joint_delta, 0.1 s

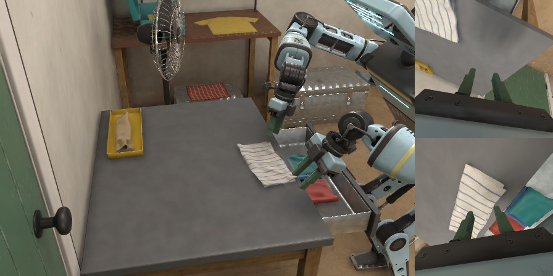R joints 149 22 -110 98 -84 67 -58, 575 -56 844, 28 10 -96, -70 -66 -27, 43. L joints 119 57 -69 113 71 -79 -117, 600 259 883, 54 -15 -83, -8 97 -23, 36. Torso joints 252. Base. Camera 982 1066 1554, -13 -84 -53, -99 17 -2

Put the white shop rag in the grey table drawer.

R490463508437536531391503 L506492501469524484482503 B500500500
